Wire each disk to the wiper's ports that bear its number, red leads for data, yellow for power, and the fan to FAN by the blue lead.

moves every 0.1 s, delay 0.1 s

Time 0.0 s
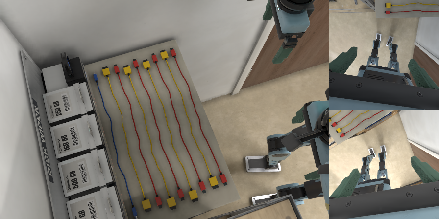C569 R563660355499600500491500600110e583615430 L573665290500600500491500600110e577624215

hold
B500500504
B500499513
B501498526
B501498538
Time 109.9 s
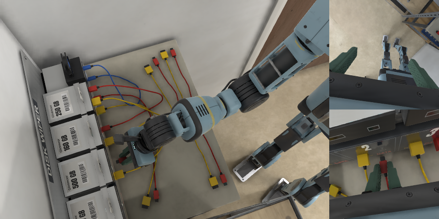C569 R467749301446582481467500595015e563721348 L620665231500600500433500574110e679631188

R495497501
R496499500
R495500499
R493501498
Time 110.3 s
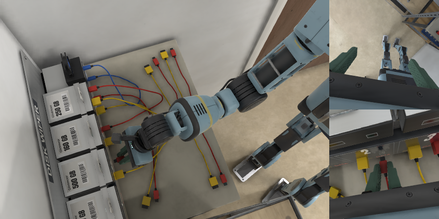C569 R465748301446582481467500595015e562720347 L619665231500600500433500574110e679631188

R492502498
R491502498
R490502497
R487502496
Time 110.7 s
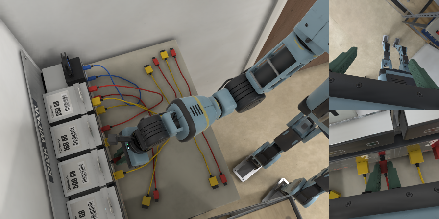C569 R463748301447582481467500594015e559719346 L620665231500600500433500574110e679631188

R486503496
R484503496499500501500
hold
R487503497
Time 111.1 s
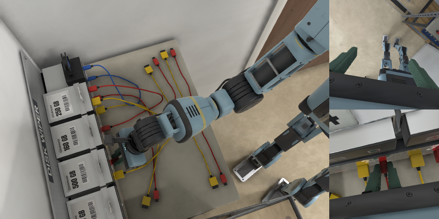C569 R461748300448584482467500595015e557717345 L620665231499600500433500574110e679631188

hold
hold
R493502498
R498501500
R500501500
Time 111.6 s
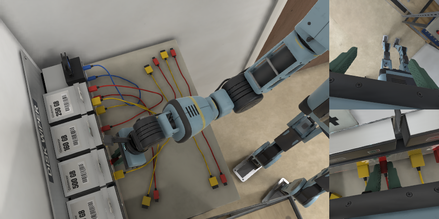C569 R461748300448584482467501595015e557717345 L620665231499600500433500574110e679631188

R501501500
R501501500
hold
hold
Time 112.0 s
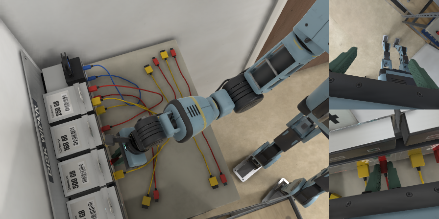C569 R461748300447582481467501595015e558718346 L619665231500600500433500574110e679631188

R502501501500500500510
hold
R501500500
hold
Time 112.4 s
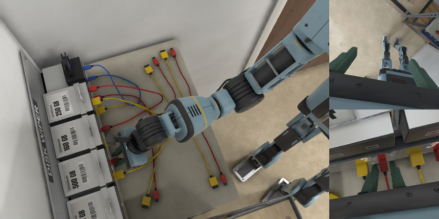C569 R462749300447582481467501595025e559719346 L620665231500600500433500574110e679631188

R500497500
R502494501
R506487502
R510478503
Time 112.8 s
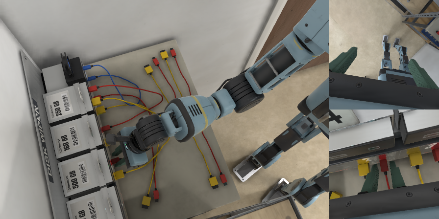C569 R463746301447582481467501595025e559719346 L619665231500600500433500574110e679631188

R514468504500500500504
R517461505
R518463501500496500503
R518469494500490500500
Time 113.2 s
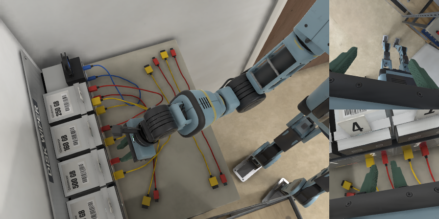C569 R469732302446582480467501594032e560719347 L620665231500600500433500574110e679631188

R517479485500483500500
R515490475500475500500
R514499469501470500500
R514505467500468500500
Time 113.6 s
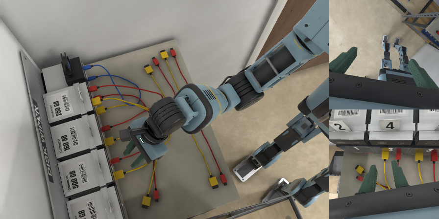C569 R477724294454582465440500580032e559719348 L620665231500600500433500574110e679631188

R514515468500469499500
R514528469500469500500
R514538472500472500500
R513545476500477500500
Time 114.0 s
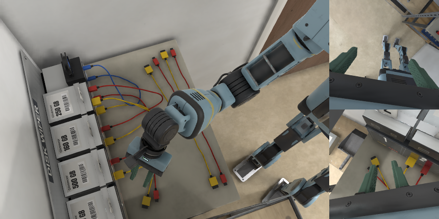C569 R483733280475582449410500543032e555717350 L620665231500600500433500574110e679631188

R510541480499484500500e503501494
R506529487499491500500
R503516493
R502506497
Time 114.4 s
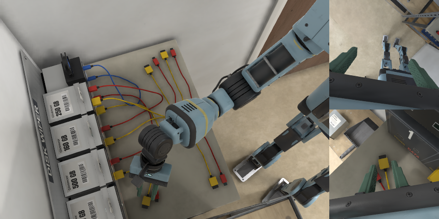C569 R486748273486582444403500523032e556718348 L619665231500600500433500574110e679631188

hold
hold
hold
R499502499500505500504
R499504497500512500506
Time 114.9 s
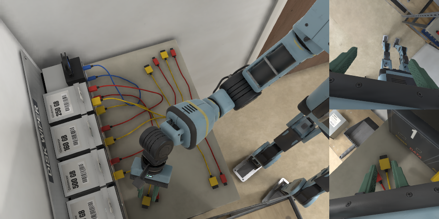C569 R487749272486582444403500524032e556718348 L620665231500600500433500574110e679631188

R498506495501520500500
R498507494501525500500
R499509495500520500500
R498510497500513501500
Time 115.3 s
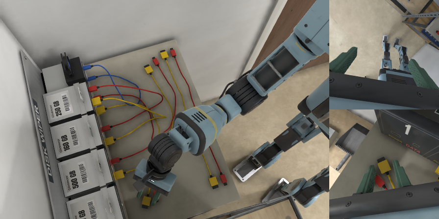C569 R486751270472582450413500549038e562720344 L620665231500600500433500574110e679631188

R498509498
R500506499500502500500
hold
R500501500
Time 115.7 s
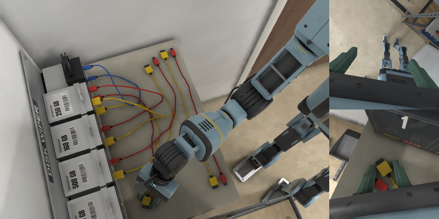C569 R486755269466582454420500559038e565721342 L619665231500600500433500574110e679631188

hold
hold
R500499500500499500462
hold
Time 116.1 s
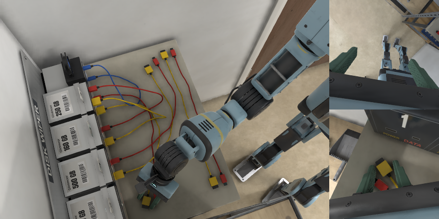C569 R486755269466582454420500559036e565721342 L619665231500600500433500574110e679631188

R500500500500500500500
hold
R500500500
R500496500
R499490501500501500500
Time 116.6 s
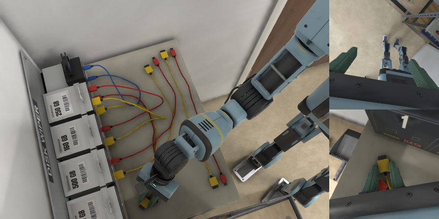C569 R486755269466582454419500559023e565721342 L620665231500600500433500574110e679631188

R497478504500505500500
R496467509500509500500
R493458516500515500500
R491454522500521500500
